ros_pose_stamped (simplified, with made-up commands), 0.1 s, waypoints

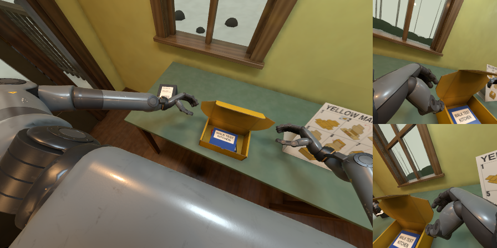R 486 -284 176, 3 86 -51, 100 2 9, 44, tips 17 16 123, 26 77 125, 6 77 125, -15 77 121. L 485 131 176, 1 -86 -51, -100 3 -8, 44, tips 16 -16 124, 26 -77 125, 6 -77 125, -15 -77 121. Base. Head 21 60. Camera 112 24 685, 46 18 -87, 36 -93 0
right_pose: {position: {x: 0.4861, y: -0.2835, z: 0.1756}, orientation: {x: -0.594, y: -0.635, z: -0.373, w: 0.325}}
right_gripper: {position: 0.0441}
right_thumb: {thumb_x: 0.0170, thumb_y: 0.0165, thumb_z: 0.1234}
right_index: {index_x: 0.0263, index_y: 0.0770, index_z: 0.1249}
right_middle: {middle_x: 0.0056, middle_y: 0.0772, middle_z: 0.1245}
right_ring: {ring_x: -0.0153, ring_y: 0.0770, ring_z: 0.1213}
left_pose: {position: {x: 0.4847, y: 0.1313, z: 0.1758}, orientation: {x: 0.589, y: -0.639, z: 0.369, w: 0.330}}
left_gripper: {position: 0.0441}
left_thumb: {thumb_x: 0.0165, thumb_y: -0.0163, thumb_z: 0.1238}
left_index: {index_x: 0.0263, index_y: -0.0767, index_z: 0.1246}
left_middle: {middle_x: 0.0056, middle_y: -0.0771, middle_z: 0.1246}
left_ring: {ring_x: -0.0153, ring_y: -0.0770, ring_z: 0.1211}
base: {forward: 0.0000, left: 0.0000, turn_left: 0.000}
head: {pan: 0.368, tilt: 1.050}

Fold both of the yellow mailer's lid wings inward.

right_pose: {position: {x: 0.5067, y: -0.2869, z: 0.1835}, orientation: {x: -0.638, y: -0.531, z: -0.451, w: 0.329}}
right_gripper: {position: 0.0443}
right_thumb: {thumb_x: 0.0172, thumb_y: 0.0172, thumb_z: 0.1235}
right_index: {index_x: 0.0259, index_y: 0.0771, index_z: 0.1249}
right_middle: {middle_x: 0.0056, middle_y: 0.0774, middle_z: 0.1245}
right_ring: {ring_x: -0.0149, ring_y: 0.0772, ring_z: 0.1213}
left_pose: {position: {x: 0.5046, y: 0.1339, z: 0.1838}, orientation: {x: 0.631, y: -0.534, z: 0.451, w: 0.337}}
left_gripper: {position: 0.0438}
left_thumb: {thumb_x: 0.0166, thumb_y: -0.0163, thumb_z: 0.1238}
left_index: {index_x: 0.0259, index_y: -0.0765, index_z: 0.1246}
left_ring: {ring_x: -0.0149, ring_y: -0.0771, ring_z: 0.1211}
